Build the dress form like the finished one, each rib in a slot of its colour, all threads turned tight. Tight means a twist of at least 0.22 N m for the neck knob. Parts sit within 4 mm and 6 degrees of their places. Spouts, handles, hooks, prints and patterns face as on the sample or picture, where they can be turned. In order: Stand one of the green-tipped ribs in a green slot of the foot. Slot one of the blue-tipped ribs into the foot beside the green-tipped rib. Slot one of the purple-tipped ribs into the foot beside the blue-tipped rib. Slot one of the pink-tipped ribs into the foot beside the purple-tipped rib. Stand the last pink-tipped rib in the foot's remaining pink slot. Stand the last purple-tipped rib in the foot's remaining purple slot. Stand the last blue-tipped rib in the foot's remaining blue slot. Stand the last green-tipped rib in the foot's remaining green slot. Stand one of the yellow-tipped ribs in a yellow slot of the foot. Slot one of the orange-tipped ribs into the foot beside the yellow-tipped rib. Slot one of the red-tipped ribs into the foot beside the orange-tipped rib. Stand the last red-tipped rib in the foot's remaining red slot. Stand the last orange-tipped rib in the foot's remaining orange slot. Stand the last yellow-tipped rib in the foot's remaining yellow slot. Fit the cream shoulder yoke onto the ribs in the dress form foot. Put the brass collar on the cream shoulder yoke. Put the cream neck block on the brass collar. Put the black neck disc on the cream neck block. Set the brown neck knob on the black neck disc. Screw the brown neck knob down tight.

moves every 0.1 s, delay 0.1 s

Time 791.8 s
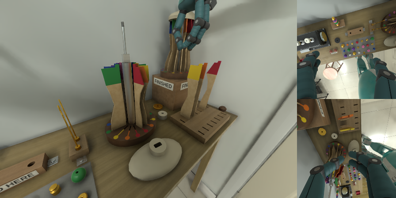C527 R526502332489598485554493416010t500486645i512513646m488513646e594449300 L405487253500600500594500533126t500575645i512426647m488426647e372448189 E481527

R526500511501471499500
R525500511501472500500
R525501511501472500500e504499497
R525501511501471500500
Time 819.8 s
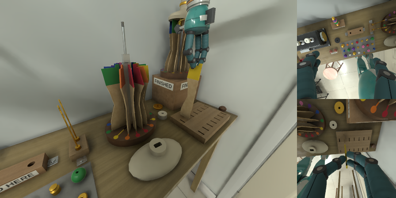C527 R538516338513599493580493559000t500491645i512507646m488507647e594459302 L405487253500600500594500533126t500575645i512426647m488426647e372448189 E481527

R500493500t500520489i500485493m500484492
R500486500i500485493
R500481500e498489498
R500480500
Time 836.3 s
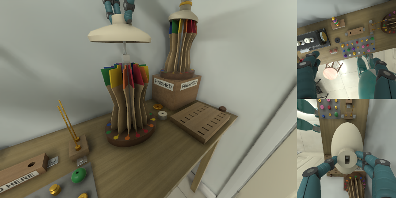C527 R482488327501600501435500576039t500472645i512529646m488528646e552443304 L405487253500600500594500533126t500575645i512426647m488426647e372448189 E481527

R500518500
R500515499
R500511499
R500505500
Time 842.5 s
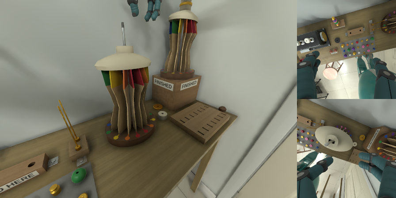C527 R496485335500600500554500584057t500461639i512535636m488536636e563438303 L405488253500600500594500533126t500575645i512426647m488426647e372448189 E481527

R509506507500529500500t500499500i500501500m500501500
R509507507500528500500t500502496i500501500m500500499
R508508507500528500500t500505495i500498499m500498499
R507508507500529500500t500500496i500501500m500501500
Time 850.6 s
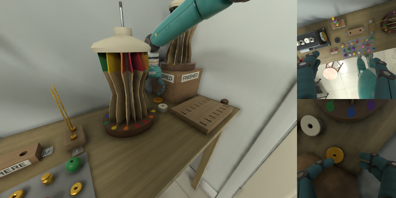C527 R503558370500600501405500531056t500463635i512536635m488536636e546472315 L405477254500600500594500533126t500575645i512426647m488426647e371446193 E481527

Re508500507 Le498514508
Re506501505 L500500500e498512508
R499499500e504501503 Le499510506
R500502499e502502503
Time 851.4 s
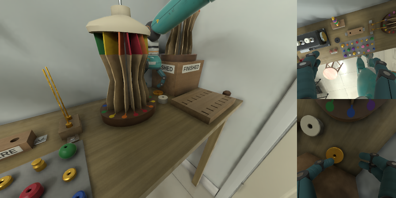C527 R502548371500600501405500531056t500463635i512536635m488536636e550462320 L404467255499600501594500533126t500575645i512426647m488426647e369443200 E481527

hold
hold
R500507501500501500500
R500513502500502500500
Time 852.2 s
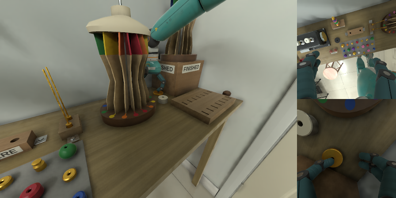C527 R503554372501600500406501534056t500463635i512536635m488536636e548467320 L404467255499600500594500533126t500575645i512426647m488426647e369443199 E481527

hold
R500504500
hold
hold
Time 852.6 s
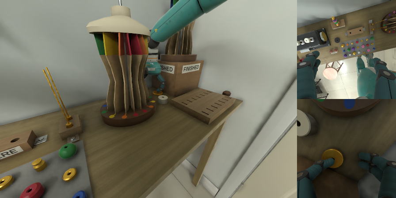C527 R502554373501600500406501534055t500464634i512536635m488536636e547468320 L404467255499600500594500533126t500575645i512426647m488426647e369443199 E481527

R497503497
R494503495
R492503493
R492503493t500498502
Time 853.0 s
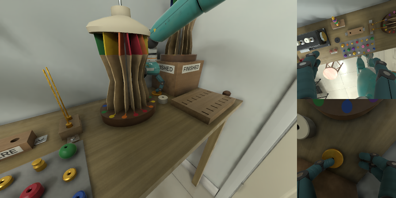C527 R501554371501600500406501534055t500464634i512536635m488536636e547467320 L404467255499600500594500533126t500575645i512426647m488426647e369443199 E481527

R492503493
R492503494
R495504496
Rt500499501
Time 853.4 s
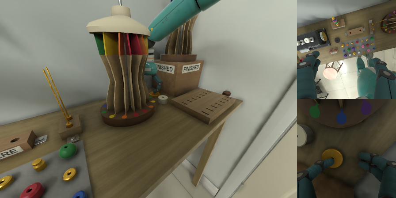C527 R497554369501600500406501534056t500463634i512536635m488536636e546467320 L404467255499600500594500533126t500575645i512426647m488426647e369443199 E481527

R500501499
R500497499
R500491500
R501486500
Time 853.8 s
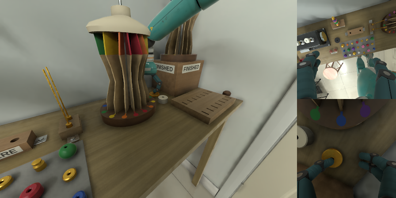C527 R497554368501600500406501534056t500463635i512536635m488536636e546466320 L404467255499600500594500533126t500575645i512426647m488426647e369443199 E481527

R505487498t500501500
R511491496
R514492496
R514492496
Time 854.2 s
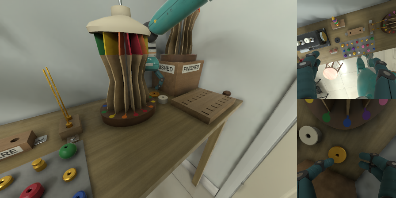C527 R500549368501600500406500534056t500463635i512536635m488536636e550462320 L404467255499600500594500533126t500575645i512426647m488426647e369443199 E481527

R513492495
R512493496
R507496498
R503499499
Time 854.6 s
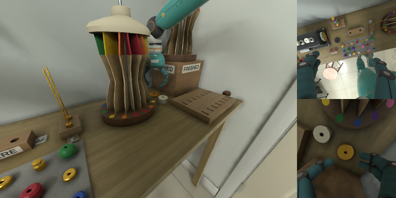C527 R506545366500600501406500534056t500463635i512536635m488536636e556457320 L404467255499600500594500533126t500575645i512426647m488426647e369443199 E481527

hold
R500500500
R500502500
R500509499
R500517499
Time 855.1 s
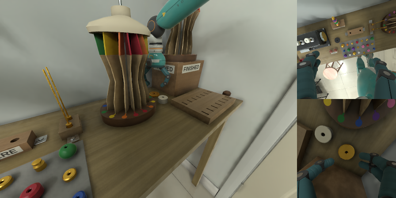C527 R506545366500600500406500534056t500463635i512536635m488536636e557457320 L404467255499600500594500533126t500575645i512426647m488426647e369443199 E481527

R500520499
R499519500
R500516500
R500512500
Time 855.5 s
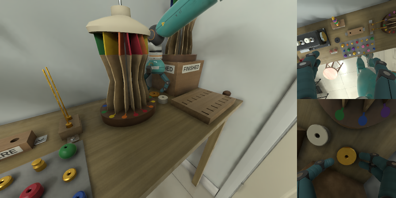C527 R506553365501600500406500534056t500463635i512536635m488536636e555461321 L404467255499600500594500533126t500575645i512426647m488426647e369443199 E481527

R500508500
R500505500
hold
hold
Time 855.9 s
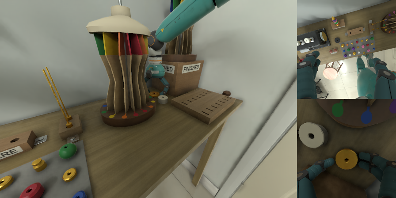C527 R506556366501600500406500534056t500463635i512536635m488536636e555464321 L404467255499600500594500533126t500575645i512426647m488426647e369443199 E481527

Rt500502497i500495495m500496494
Rt500505495m500495495
Ri500495496m500495496
Rt500503497i500496499m500496499
Rt500500501i500495500m500496500
Rt500496504i500495500m500495500
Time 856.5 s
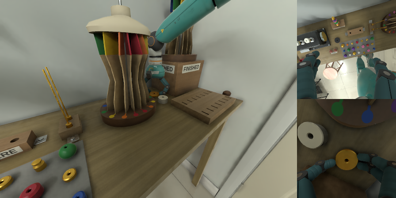C527 R506557366501600500406500534046t500468630i512531631m488530631e555464321 L404467255499600500594500533126t500575645i512426647m488426647e369443199 E481527

Ri500501500m500498500
Rt500504499i500498499m500498499
Rm500500499
R500497500t500507495i500496499m500498499
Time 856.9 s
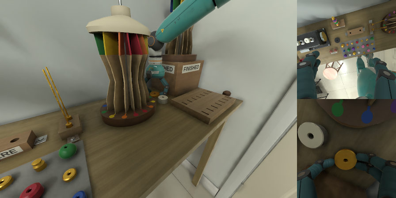C527 R506557366500600500406500534045t500466632i512528631m488528631e555464321 L404467255499600500594500533126t500575645i512426647m488426647e369443199 E481527

R500492500t500505497
R499483500
R499478500m500496499
R500484500t500505498i500495498
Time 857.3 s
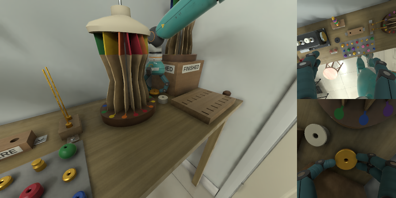C527 R506553365500600500406500534044t500467630i512528631m488528631e556461320 L404467255499600500594500533126t500575645i512426647m488426647e369443199 E481527

hold
Rt500506498i500494498m500495499
hold
R500498500t500507497i500493497m500494498
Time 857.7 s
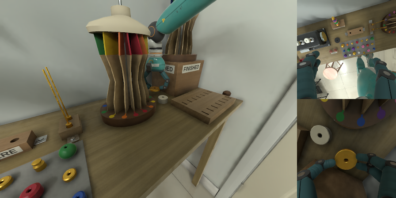C527 R506549365500600500406500534044t500467630i512528631m488528631e556459320 L404467255499600500594500533126t500575645i512426647m488426647e369443199 E481527

R499490501500503500500
R497480502500507500500t500509496i500492497m500493497
R497475503500511500500
R497475504500515500500e493481497
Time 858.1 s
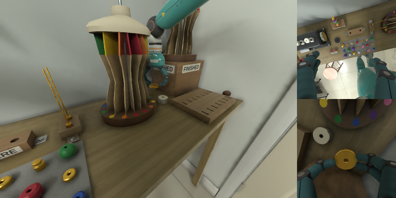C527 R505544366500600500409500540044t500467630i512528631m488528631e556457320 L404467255499600500594500533126t500575645i512426647m488426647e369443199 E481527

R497474505499517500500t500510496i500491497m500492497e480469493
R500465506500519500500e472455487
R505453509501521500500t500512495i500490496m500491497e472451482 Le500499498
R504447505501515500500e483459483
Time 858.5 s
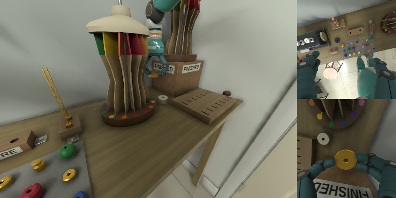C527 R505530368500600500423500563044t500467630i512528631m488528631e550444317 L404467255499600500594500533126t500575645i512426647m488426647e370443199 E481527

R501446499e496469486
R496445493499496500500e508476489
R491447488499490500500e510481491
R488449484500485499500e509482491
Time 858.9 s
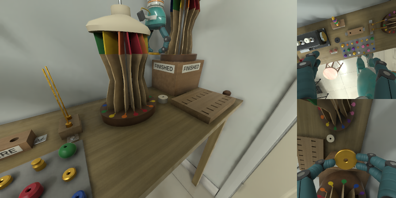C527 R504506367500600500426500567044t500467630i512528631m488528631e547428310 L404467255499600500594500533126t500575645i512426647m488426647e369443199 E481527

R486449481500480499500e507483490
R484451478500477500500
R484454476499475500500
R482454474500474500500
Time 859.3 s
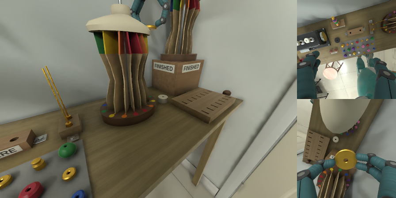C527 R498485358501600501409500542044t500467630i512528631m488528631e550420306 L404467255499600500594500533126t500575645i512426647m488426647e369443200 E481527

R482459472500473500500e500488492
R481464470500472500500e500491494
R482469471499473500500e497490491
R482478469499473499500e495490491
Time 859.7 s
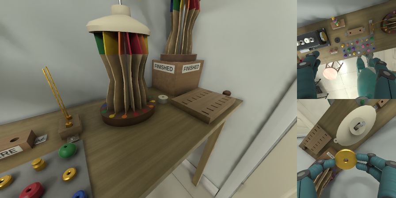C527 R491468346501600501400501502044t500467630i512528631m488528631e550414301 L404467255499600500594500533126t500575645i512426647m488426647e369443199 E481527

R481485468500473500500e496491492
R483494471500476500500
R487503475499480500500
R491508483499487500500
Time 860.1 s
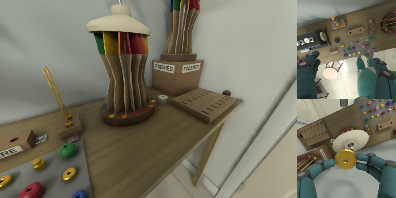C527 R483463333501600501407502465044t500467630i512528631m488528631e549411298 L404467255499600500594500533126t500575645i512426647m488426647e369443199 E481527

R495510491500493500500
R498507496
hold
hold
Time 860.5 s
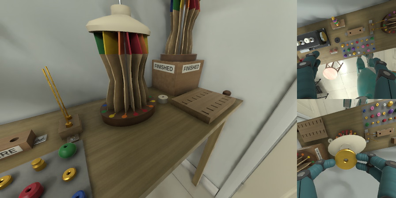C527 R481466329501600501410502456044t500467630i512528631m488528631e549411298 L404467255499600500594500533126t500575645i512426647m488426647e369443199 E481527

R500501500
R500502500
R500505500
R500508500
hold
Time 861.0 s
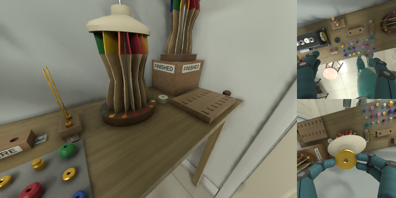C527 R481467329501600501410502456044t500467630i512528631m488528631e549411298 L404467255499600500594500533126t500575645i512426647m488426647e369443199 E481527

hold
R500500500
hold
R500501500
R500507500
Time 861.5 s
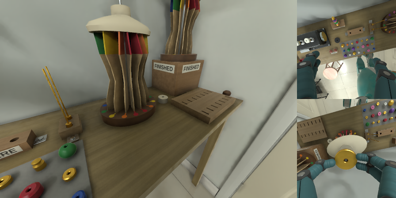C527 R481469329501600501410502456044t500467630i512528631m488528631e549411298 L404467255499600500594500533126t500575645i512426647m488426647e369443199 E481527

R500514500
R500517500
R500516500
R500516500
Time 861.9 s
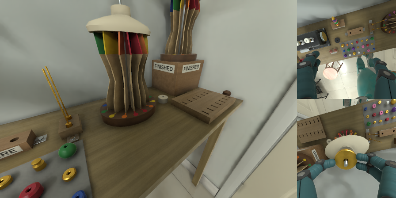C527 R481475329501600501410502456044t500467630i512528631m488528631e549413300 L404467255499600500594500533126t500575645i512426647m488426647e369443199 E481527

R500516500
R500511500
R500506500
hold
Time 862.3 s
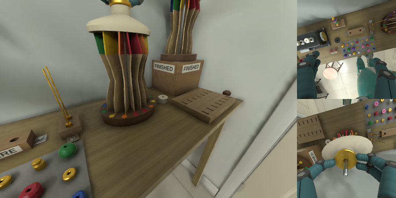C527 R481481329501600501410502456044t500467630i512528631m488528631e550414301 L404467255499600500594500533126t500575645i512426647m488426647e369443199 E481527

hold
Rt500509496i500493497m500494498
Rt500503499i500497500m500498500
Rt500499501i500501500m500501500
Rt500498503i500502500m500502500
Rt500497505i500504500m500504500
Rt500496506i500505501m500505501
hold
Rt500500499i500504504m500505504
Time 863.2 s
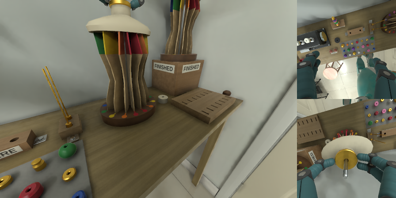C527 R481481329501600501410502456049t500464634i512530631m488530631e550415301 L404467255499600500594500533126t500575645i512426647m488426647e369443199 E481527

hold
Rm500502503
Rm500500501
R500496500
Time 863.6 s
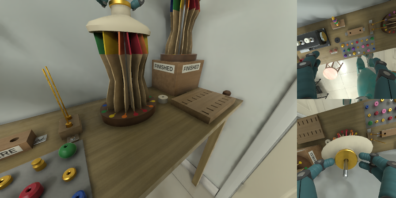C527 R481481329501600501410502456055t500464635i512535635m488536635e550415301 L404467255499600500594500533126t500575645i512426647m488426647e369443199 E481527

R500491500
R500484500
R500479500
R500476500
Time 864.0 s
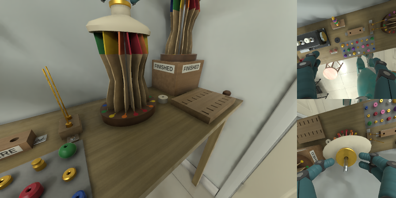C527 R481477329501600501410502456055t500464634i512535635m488536635e550414301 L404467255499600500594500533126t500575645i512426647m488426647e369443199 E481527

R500475500
R500475500
R501476500500499500500
R504480499500498500500
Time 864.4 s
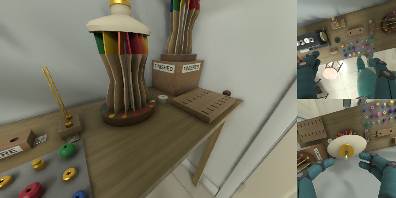C527 R481468329501600501410502456055t500464634i512535635m488536635e549411298 L404467255499600500594500533126t500575645i512426647m488426647e369443199 E481527

R510485499500495500500
R521495499500490500500
R532505498500485500500
R539517499499481500500e543512509
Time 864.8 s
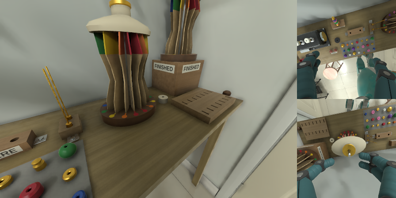C527 R484460329501600501413501451055t500464634i512535635m488536635e553410297 L404467255499600500594500533126t500575645i512426647m488426647e370443199 E481527

R541526501499478500500
R539534504500478500500
R535539506500479500500
R529543508500480500500
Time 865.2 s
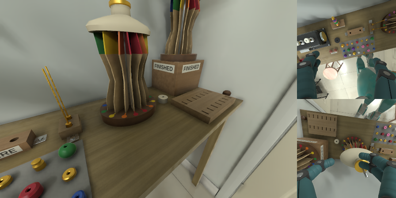C527 R503471330500600501434501425055t500464634i512535635m488536635e572416301 L404467255499600500594500533126t500575645i512426647m488426647e369443199 E481527

R525545509500481500500
R521546511500482499500
R517547513500483499500e511518507
R512549514500484500500e504518509
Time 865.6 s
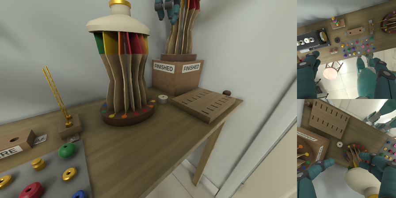C527 R513488333500600501456501410055t500464634i512535635m488536635e583425304 L404467255499600500594500533126t500575645i512426647m488426647e369443199 E481527

R509550514500484500500e500520511
R505551515500485500500e497521512
R502550515500486500500
R498550514500486500500
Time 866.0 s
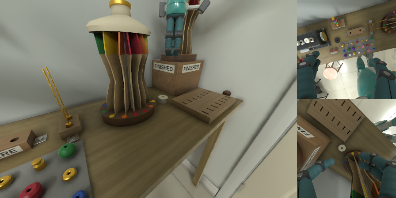C527 R518512340501600501482501402055t500464634i512535635m488536635e583434309 L404467255499600500594500533126t500575645i512426647m488426647e369443199 E481527

R495550513501487501500
R492546511501489501500
R492539508500491500500
R493529505500494500500
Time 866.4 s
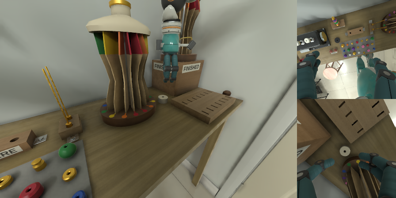C527 R517531345500600501499501400055t500464634i512535635m488536635e578445315 L404467255499600500594500533126t500575645i512426647m488426647e369443199 E481527

R496521502
R499511500
R500503500e497497500 L500500500
Re497497500
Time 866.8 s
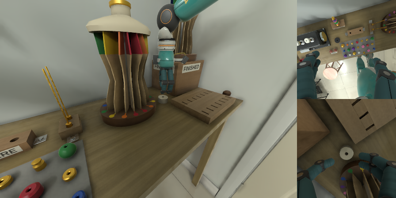C527 R514543347500600501507501400055t500464634i512535635m488536635e574451317 L404467255499600500594500533126t500575645i512426647m488426647e369443199 E481527

hold
hold
R500508501
R500515501
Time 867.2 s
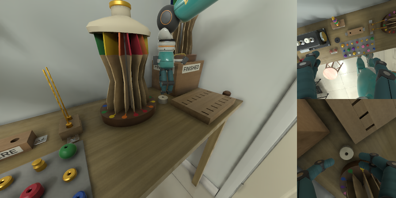C527 R514543347500600501506501400055t500464634i512535635m488536635e573450317 L404467255499600500594500533126t500575645i512426647m488426647e369443199 E481527

R500519500
R500518500
R500515500
R501512500
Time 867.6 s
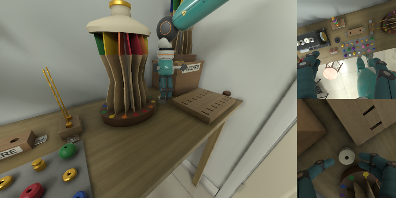C527 R514550347500600501507501400055t500464634i512535635m488536635e572454318 L404467255499600500594500533126t500575645i512426647m488426647e369443199 E481527

R500508500
R500505500
hold
hold
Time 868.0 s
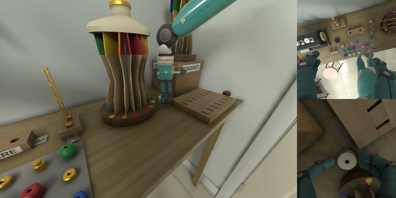C527 R514554347500600501507501400055t500464634i512535635m488536635e571456319 L404467255499600500594500533126t500575645i512426647m488426647e369443199 E481527

hold
Rt500505495i500495495m500495495
hold
Ri500496496m500495496
Rt500501499i500496499m500496499
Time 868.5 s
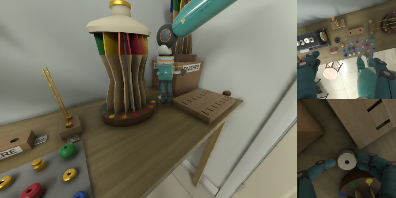C527 R514555347500600501507501400047t500468631i512531631m488532632e571456319 L404467255499600500594500533126t500575645i512426647m488426647e369443199 E481527

Ri500495500m500495500
Rt500501500m500495500
Rt500502500i500495500m500495500
Rt500507500i500495500m500495500
